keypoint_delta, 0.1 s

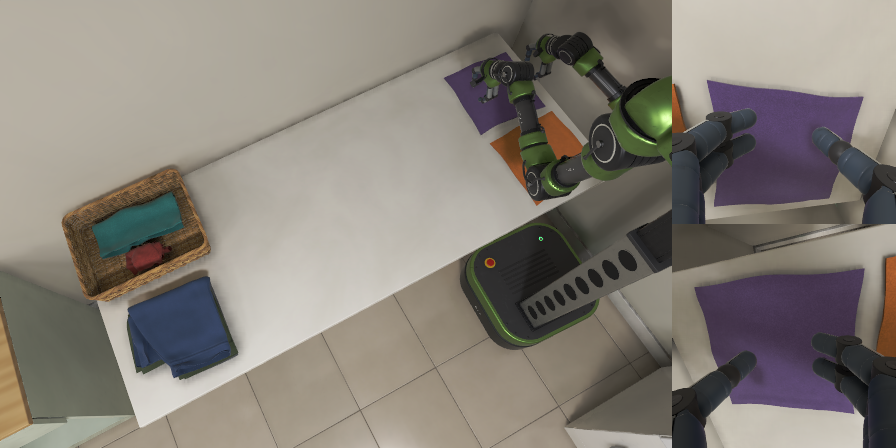R 646 1403 1129, -7 98 17, 39 19 -90, 45, tips 0 -32 146, 12 31 147, -12 31 146. L 452 1404 1037, -9 98 17, -45 -19 87, 46, tips 0 32 145, 12 -31 146, -12 -31 146. Base. Camera 1560, -3 93 36, 100 3 0

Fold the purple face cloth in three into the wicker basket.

R512531515506508490509500480t500500500i500500500m500500500 L511532516511508481508497487t500500500i500500500m500500500
